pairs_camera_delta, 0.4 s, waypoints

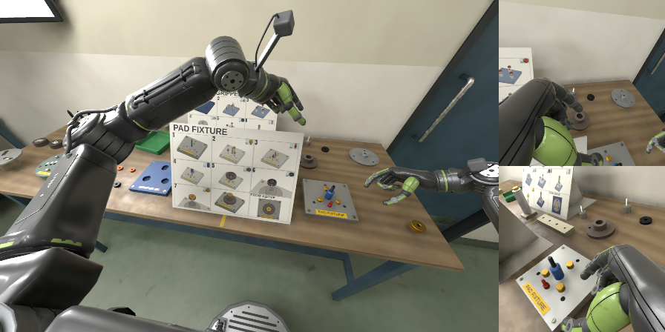R 404 84 525, -70 65 29, -32 -65 69, 37, tips 15 11 125, 15 82 125, 6 43 74, -10 40 66, -21 39 59. L 130 -136 426, 72 58 38, -17 68 -71, 40, tips 15 -9 124, 15 -85 125, 6 -43 74, -10 -40 66, -22 -39 59. Base. Head 10 44. Camera 1430, 0 -72 -69

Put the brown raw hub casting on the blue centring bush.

R: position x=-56 y=-73 z=+111 rotation rx=+0.3 ry=+17.8 rz=+17.6 grip=+1 thumb thumb_x=+0 thumb_y=+0 thumb_z=+0 index index_x=+0 index_y=+0 index_z=+0 middle middle_x=+0 middle_y=+0 middle_z=+0 ring ring_x=+0 ring_y=+1 ring_z=+0 little little_x=+0 little_y=+0 little_z=+0 | L: position x=+0 y=+0 z=+0 thumb thumb_x=+0 thumb_y=-1 thumb_z=+0 middle middle_x=+0 middle_y=-1 middle_z=-1 ring ring_x=+0 ring_y=+0 ring_z=+0 little little_x=+1 little_y=+0 little_z=-1 | base forward=+0 left=+0 turn_left=+0.0
